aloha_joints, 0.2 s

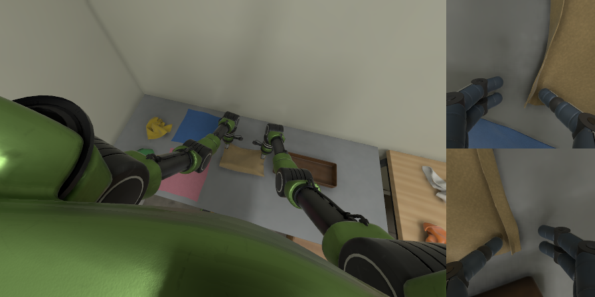R joints -14 27 41 5 -90 13, 572 -100 827, 29 0 -96, 96 1 29, 45, tips 0 -32 145, 12 30 147, -12 31 147. L joints -11 25 44 4 -92 10, 570 128 827, 29 0 -96, -96 0 -29, 45, tips 0 32 146, 12 -30 147, -12 -31 147. Torso joints 802. Base. Head 18 66. Camera 92 19 1784, 39 13 -91, 30 -95 0
[-0.186, 0.438, 0.768, 0.075, -1.601, 0.175, 0.36, 0.000, 0.032, 0.146, 0.012, -0.030, 0.147, -0.012, -0.031, 0.147, -0.242, 0.470, 0.714, 0.088, -1.572, 0.221, 0.36, 0.000, -0.032, 0.145, 0.012, 0.030, 0.147, -0.012, 0.031, 0.147, 0.802, 0.000, 0.000, 0.000, 0.310, 1.145]

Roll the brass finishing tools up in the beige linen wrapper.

[-0.187, 0.423, 0.798, 0.067, -1.574, 0.177, 0.35, 0.000, 0.031, 0.145, 0.012, -0.030, 0.147, -0.012, -0.031, 0.147, -0.245, 0.447, 0.755, 0.076, -1.537, 0.226, 0.36, 0.000, -0.032, 0.145, 0.012, 0.031, 0.146, -0.012, 0.031, 0.146, 0.802, 0.000, 0.000, 0.000, 0.310, 1.145]
